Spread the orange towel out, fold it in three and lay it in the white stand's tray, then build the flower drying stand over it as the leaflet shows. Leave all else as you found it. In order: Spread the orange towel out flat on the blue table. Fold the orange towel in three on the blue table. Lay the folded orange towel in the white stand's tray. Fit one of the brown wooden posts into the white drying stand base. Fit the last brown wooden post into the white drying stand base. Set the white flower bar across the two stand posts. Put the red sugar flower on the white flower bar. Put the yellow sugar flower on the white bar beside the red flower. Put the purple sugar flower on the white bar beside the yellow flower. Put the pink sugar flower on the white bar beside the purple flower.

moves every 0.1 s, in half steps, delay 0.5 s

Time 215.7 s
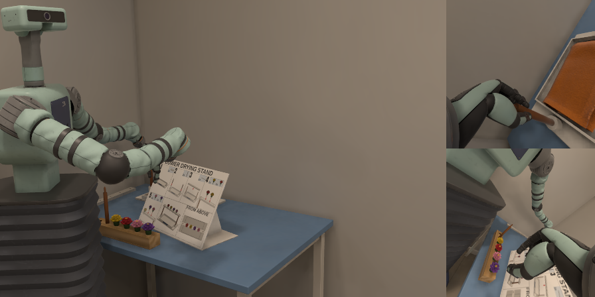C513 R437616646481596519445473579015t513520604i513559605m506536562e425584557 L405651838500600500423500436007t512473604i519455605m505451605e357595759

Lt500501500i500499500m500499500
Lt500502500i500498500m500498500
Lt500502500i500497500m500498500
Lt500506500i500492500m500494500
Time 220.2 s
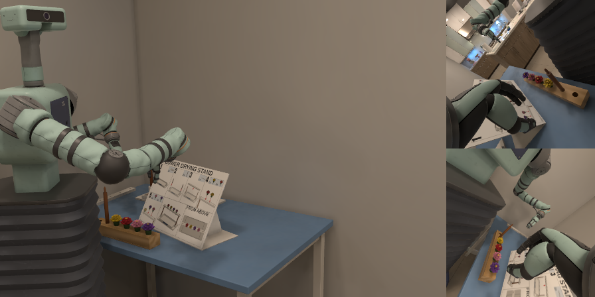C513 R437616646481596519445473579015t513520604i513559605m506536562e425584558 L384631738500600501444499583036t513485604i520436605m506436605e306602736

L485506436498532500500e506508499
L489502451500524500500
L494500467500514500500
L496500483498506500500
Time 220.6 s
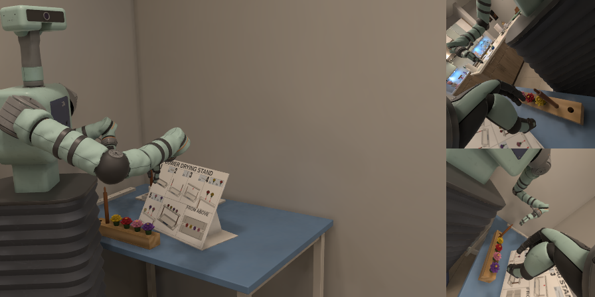C513 R437616646481596519445473579015t513520604i513559605m506536562e425584558 L381633721500600500468500595036t513485604i520436605m506436605e306603734

hold
hold
hold
hold
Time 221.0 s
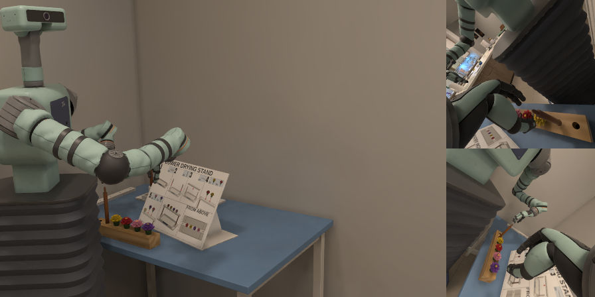C513 R437616646481596519445473579015t513520604i513559605m506536562e425584557 L379635711500600500486500599036t513485604i520436605m506436605e307604734

hold
hold
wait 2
L500498500
hold
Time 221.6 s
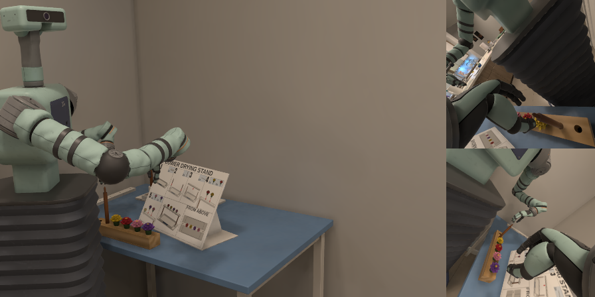C513 R437616646481596519445473579015t513520604i513559605m506536562e425584557 L378635710500600499487501599036t513485604i520436605m506436605e307604734

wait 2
L498510500
L498524500
L498542498
L498556498e499528452
L498556500e502528450
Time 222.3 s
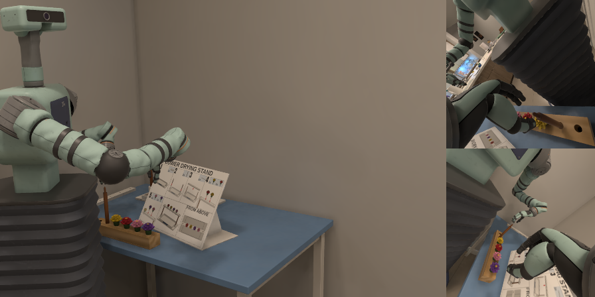C513 R437616646481596519445473579015t513520604i513559605m506536562e425584557 L379635710500600499487501599036t513485604i520436605m506436605e308604734

L498546500e502522460
L498532498
L498516498
hold
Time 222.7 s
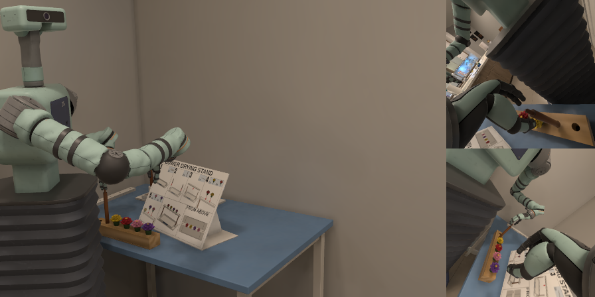C513 R437616646481596519445473579015t513520604i513559605m506536562e425584557 L379645711500600499487501599036t513485604i520436605m506436605e307609727

hold
Lt500496500i500502500m500503500
Lt500494500i500504500m500505500
L498498498i500504500m500505500
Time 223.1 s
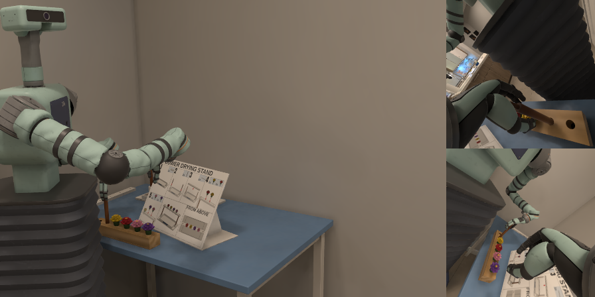C513 R437616645481596519445473579015t513520604i513559605m506536562e425584558 L378653711500600499487501599036t513485604i520436605m506436605e308612720

Lt500495500i500504500m500505500
Lt500496500i500504500m500505500
Lt500496500i500504500m500505500
Lt500496500i500504500m500505500
Lt500496500i500504500m500505500
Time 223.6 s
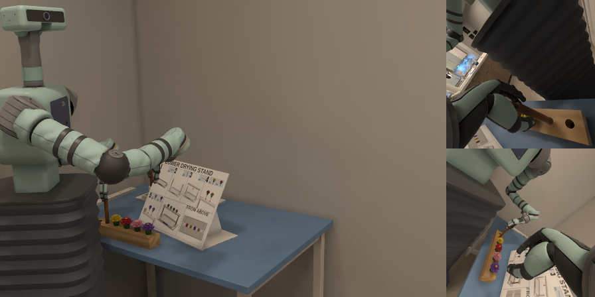C513 R437616646481596519445473579015t513520604i513559605m506536562e425584557 L378653711500600500487500599028t513481604i520440605m505440605e308612720

Lt500496500i500504500m500506500
Lt499496500i500504500m500506500
Lt499498500i500504500m500504500
Lt499501500i500505500m500500499
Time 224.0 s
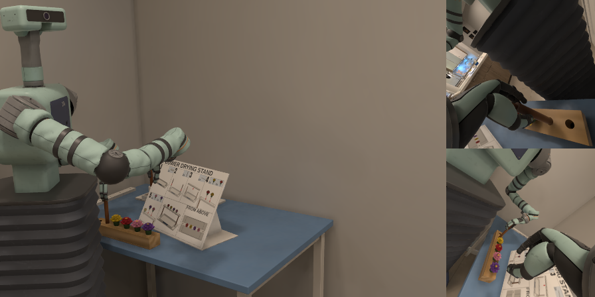C513 R437616646481596519445473579015t513520604i513559605m506536562e425584557 L378653711500600500487501599019t513477604i520444605m505446605e308612720

Li500505500
Li500505500
hold
Lt501493498i500501499m500503499
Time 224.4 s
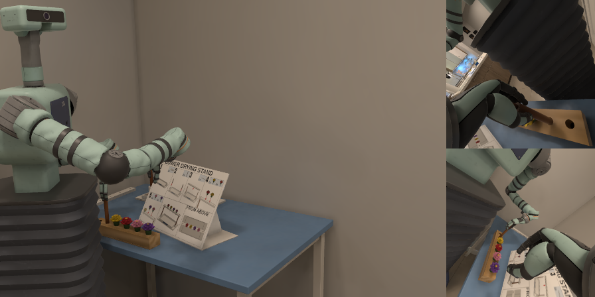C513 R437616646481596519445473579015t513520604i513559605m506536562e425584557 L378653711500600500487501599012t513474605i520449605m506450606e308612720

Lt501489497i500502498m500504498
Lt501491498i500501499m500503499
Lt501492498i499503499m499504499
Lt501491498
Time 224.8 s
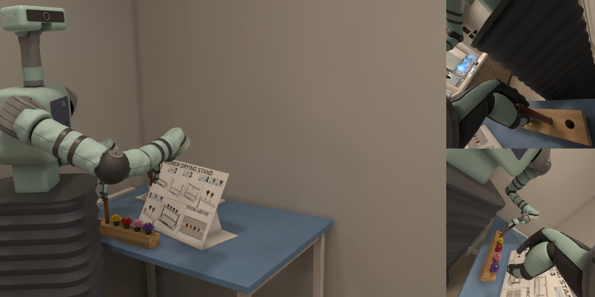C513 R437616646481596519445473579015t513520604i513559605m506536562e425584557 L378653711500600500487500599012t512476605i520453606m506450605e308612720

Li499505499m499506498
hold
hold
L498488500
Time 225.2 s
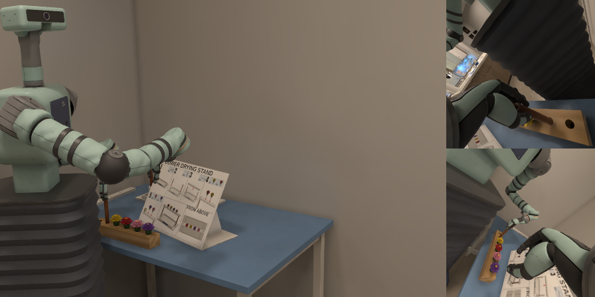C513 R437616646481596519445473579015t513520604i513559605m506536562e425584557 L378653711500600500487501599010t513473604i520452605m506450605e308612720

L498476500
L500460500
L500448500
L500440502t500490497i499503498e500478540
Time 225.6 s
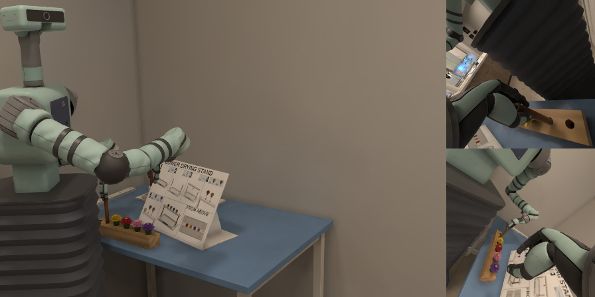C513 R437616646481596519445473579015t513520604i513559605m506536562e425584557 L378653711500600499487501599009t513473604i520453605m505451605e308612720

L503438508500496500500t501489496i499504498m500506497e503476541
L513448528500486500500t501487496i499505498e507478541
L523462549500478500500m500507497e510484535
L533476566498472500500e515492526
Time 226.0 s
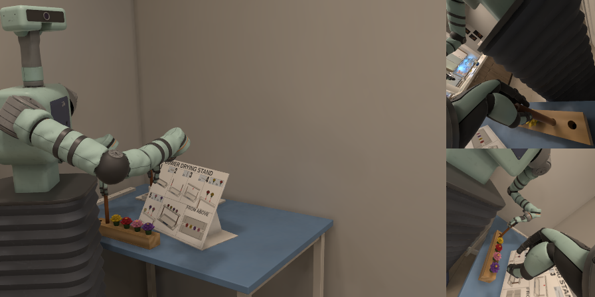C513 R437616646481596519445473579015t513520604i513559605m506536562e425584557 L379645711500600500487500599008t513473605i520453605m505451605e307609727

L540486577500466500500i498505498e520498520
L541490583500464500500e522500519
L541492583500464498500e524504517
L541492581502462498500e526504517
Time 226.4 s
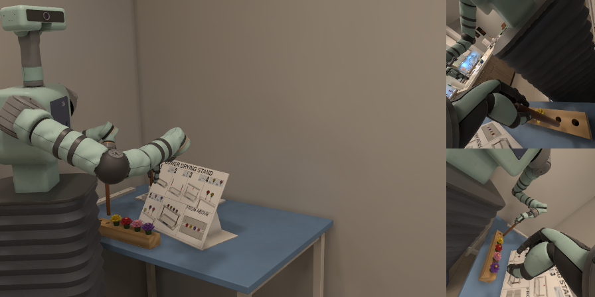C513 R437616645481596519445473579015t513520604i513559605m506536562e425584557 L381634717500600500477500597008t513472604i520453605m505451605e308604735

L539492581502462500500e530504517
L539490581502464500500e534504518
L541490581502462498500
L541492583502462498500
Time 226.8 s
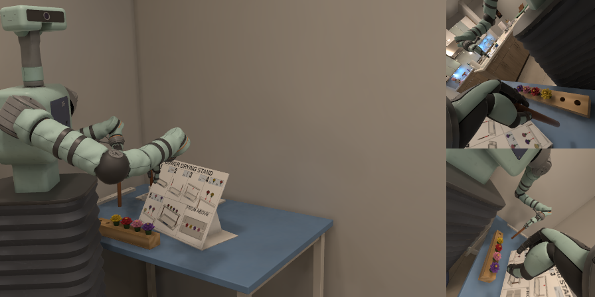C513 R437616646481596519445473579015t513520604i513559605m506536562e425584557 L391632735501600498453502588008t513472604i520453605m505451605e314604740

L539492583502464500500
L539490581502464500500e544502519
L541492579502462500500e549504516
L551494568502462500500e553504514
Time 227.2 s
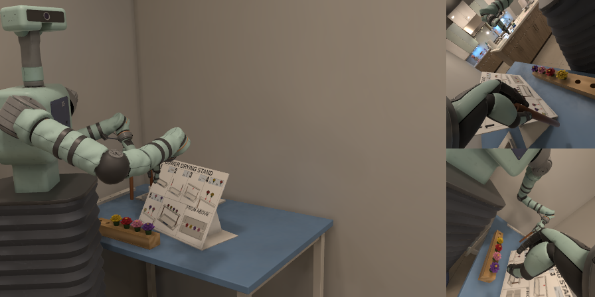C513 R437616646481596519445473579015t513520604i513559605m506536562e425584557 L400631754501600499430502571008t513472604i519453605m505451605e321604745

L558498555502462500500
L572504538502462500500
L584508524504464500500
L591510514504464500500t500488496m500508496e575514492
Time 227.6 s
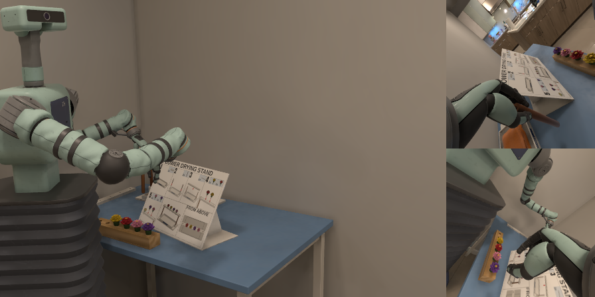C513 R437616646481596519445473579015t513520604i513559605m506536562e425584557 L410629772501600498413502549008t513473604i519453605m505451605e331604749

L591510512502462500500e580514487
L593512510502462500500
L591512510502464500500
L591510510504464500500
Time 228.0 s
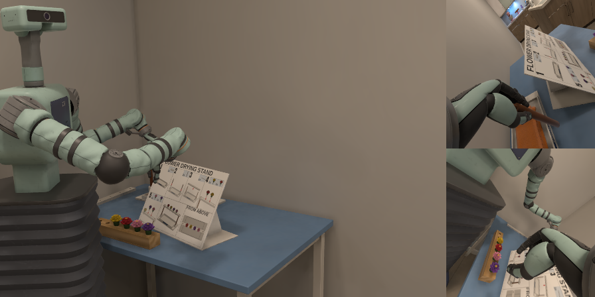C513 R437616646481596519445473579015t513520604i513559605m506536562e425584557 L426630782501600499403501522008t513473604i519453605m505451605e345605752

L591510510504464500500
L593510510502462500500
L594510509502462500500
L590510508504464500500
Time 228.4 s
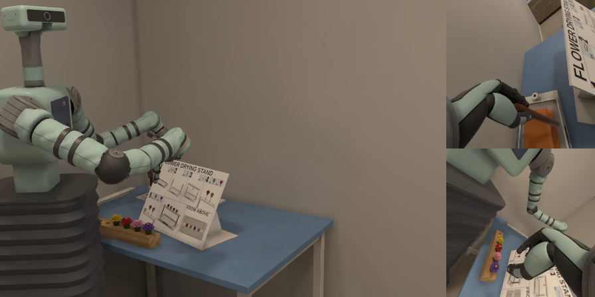C513 R437616646481596519445473579015t513520604i513559605m506536562e425584557 L446633786500600498400500494008t513473604i519453605m505451605e362606750

L582508507504468498500
L560504505504476498500
L538502502504484500500
L516500500
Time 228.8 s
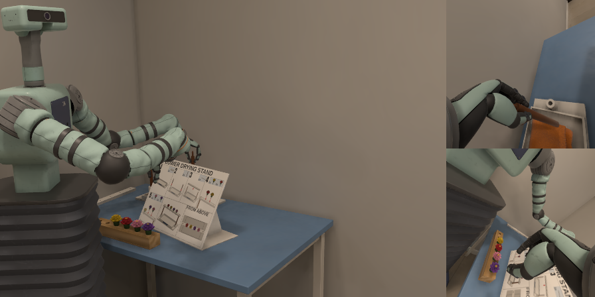C513 R437616646481596519445473579015t513520604i513559605m506536562e425584557 L467636789500600499406499466008t513473604i519453605m505451605e382601747

hold
Lt499492498i500503499m500506497
hold
L498496496
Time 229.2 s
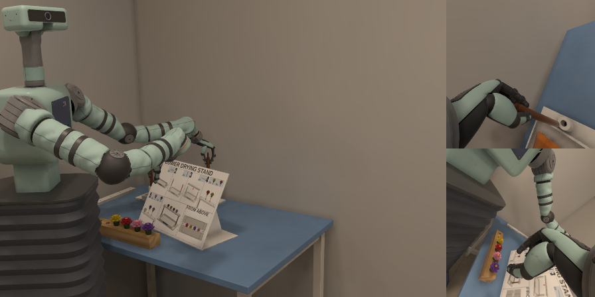C513 R437616646481596519445473579015t513520604i513559605m506536562e425584557 L481638791500600500414500449008t513473604i519453605m505451605e397593743

hold
hold
hold
hold
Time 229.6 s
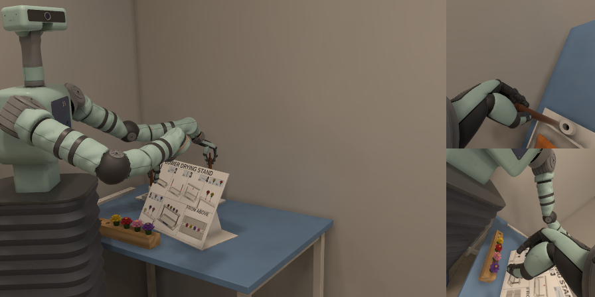C513 R437616646481596519445473579015t513520604i513559605m506536562e425584557 L482638791500600500414500449009t512473604i520454605m506451605e398592743

L496494498
Lt501490497i499502499
L496496496
L495498493
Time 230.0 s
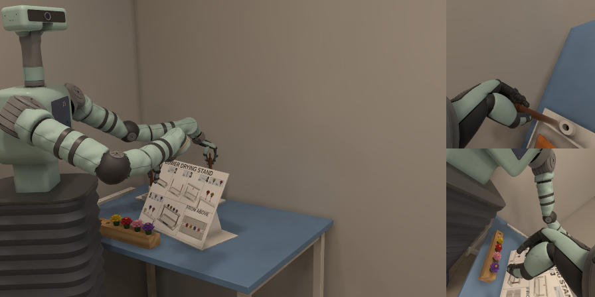C513 R437616646481596519445473579015t513520604i513559605m506536562e425584557 L482638791500600501414500449009t512474605i520454605m506451605e398592743

L495498491
L495496489
L495496489
L493498489
L493498489
L493498491
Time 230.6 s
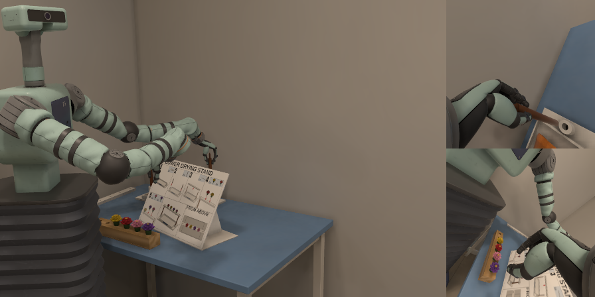C513 R437616646481596519445473579015t513520604i513559605m506536562e425584557 L482639790500600501414500449009t512473604i520453605m506451605e397593742

L495496491
L495496491
L495498489
L495498489
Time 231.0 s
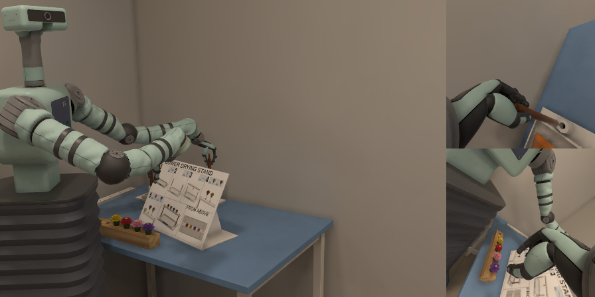C513 R437616646481596519445473579015t513520604i513559605m506536562e425584557 L481639789500600501414500449009t512473604i520453605m506451605e396595742

L495500493
L496502496
L496504496t502491498
L496506496
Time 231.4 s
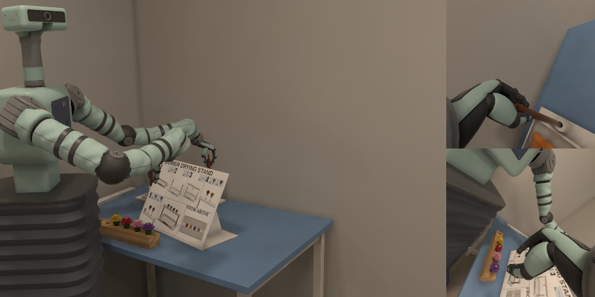C513 R437616646481596519445473579015t513520604i513559605m506536562e425584557 L480639787500600501414500449009t512473604i520453605m506451605e394597742

L498506498
L498506498
L498506498
L496506498
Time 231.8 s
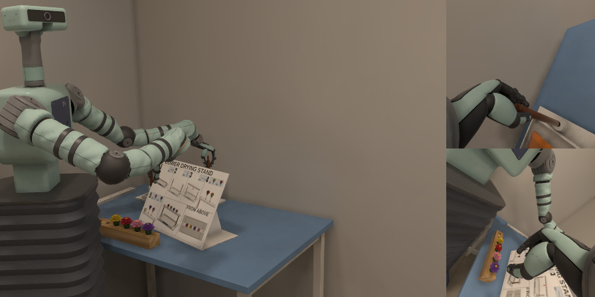C513 R437616646481596519445473579015t513520604i513559605m506536562e425584557 L480641786500600501414500449009t512473604i520453605m506451605e394598741

L496510498t500489497i499503499m499507497
L498496500t500487496i499504499
Lm499507497
hold
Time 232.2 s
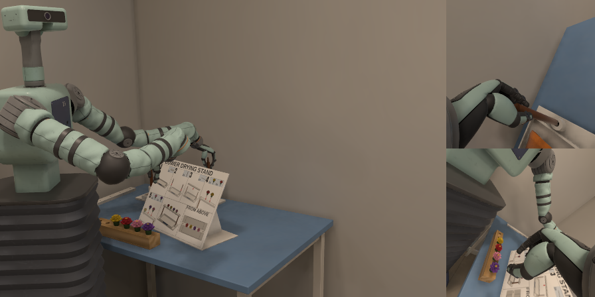C513 R437616646481596519445473579015t513520604i513559605m506536562e425584557 L480643786500600501414501449009t514473605i520453605m506451604e394598741

hold
L496494496
hold
L496494496t498490497i499503499
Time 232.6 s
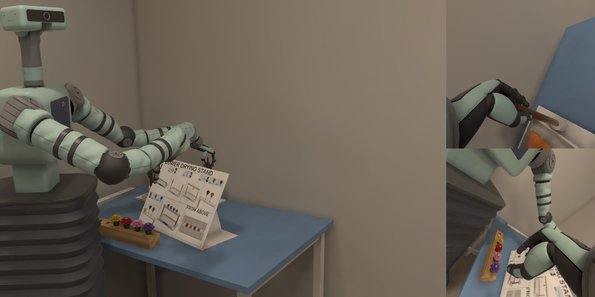C513 R437616646481596519445473579015t513520604i513559605m506536562e425584557 L480643786500600501414500449008t514473605i520453605m505451604e394597741

L496494496t498491497i499502499m500506498
L498492498
L498492496
L497492492
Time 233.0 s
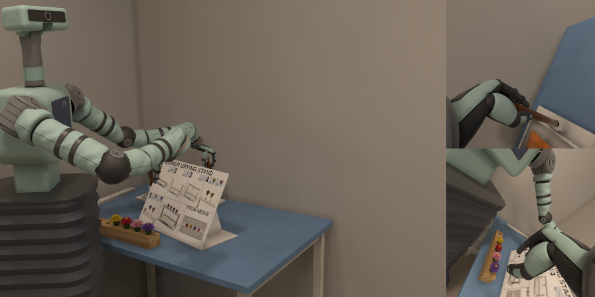C513 R437616646481596519445473579015t513520604i513559605m506536562e425584557 L480643786500600501414500449008t514473605i520453605m505451604e394598741

hold
hold
hold
hold
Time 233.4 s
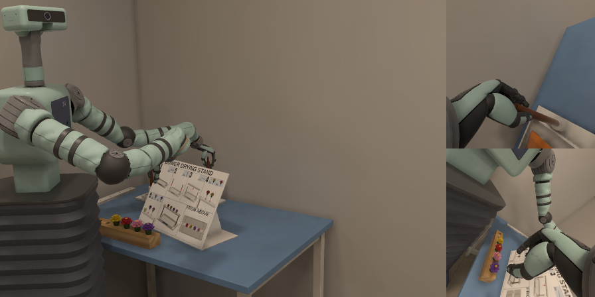C513 R437616646481596519445473579015t513520604i513559605m506536562e425584557 L480642786500600501414500449009t513473605i519453605m505451605e394598741

hold
hold
hold
L496494498
hold
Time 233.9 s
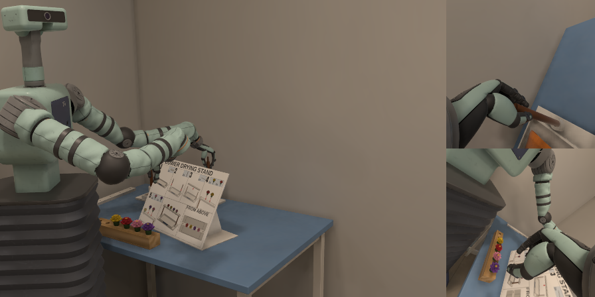C513 R437616646481596519445473579015t513520604i513559605m506536562e425584557 L480642786500600501414500449009t513473605i519453605m505451605e394598741

hold
L498496500
L500496502
L502496504
L500494504
hold
L498496498t498491497i500502499
L498496498
hold
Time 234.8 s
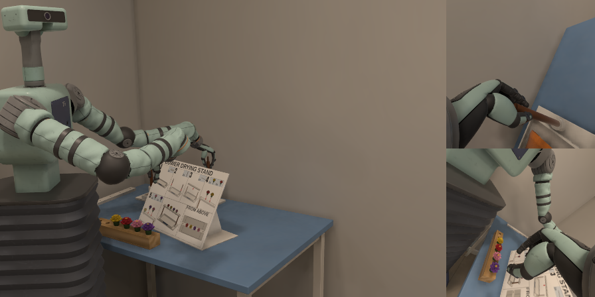C513 R437616646481596519445473579015t513520604i513559605m506536562e425584557 L480642786500600501414500449009t513473605i519453605m505451605e394597741

hold
hold
L498496500
hold
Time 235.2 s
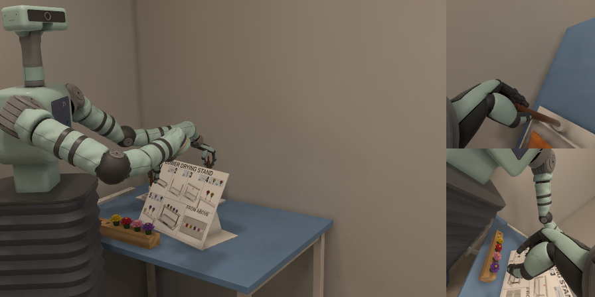C513 R437616646481596519445473579015t513520604i513559605m506536562e425584557 L480642787500600501414500449009t512473604i519453605m505451605e395597741

L498494500
L496496500
L496498498
L498500498
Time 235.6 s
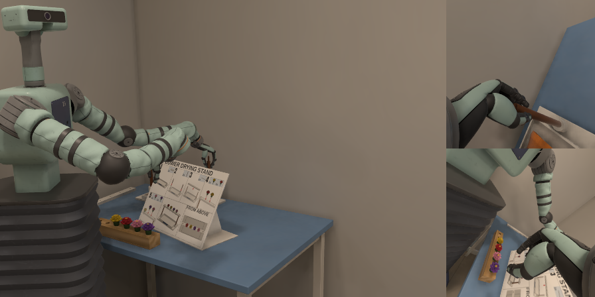C513 R437616646481596519445473579015t513520604i513559605m506536562e425584557 L480642787500600501414500449009t512473604i520453605m505450605e395597741

L498502498
L496502498
L496504498t501491498i500501500m500507497
L498506498
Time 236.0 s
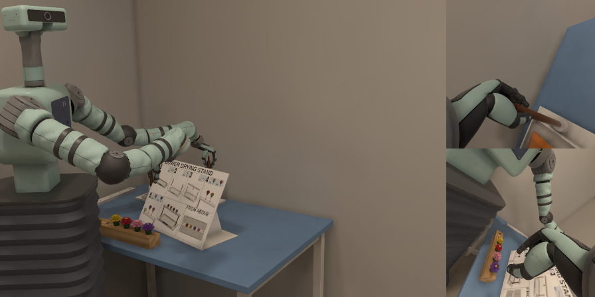C513 R437616646481596519445473579015t513520604i513559605m506536562e425584557 L480642788500600501414500449009t512473604i520453605m505450605e395597741

L496510496
L498494498t500489497i499503499m499508496
Lt500488496
L498494500
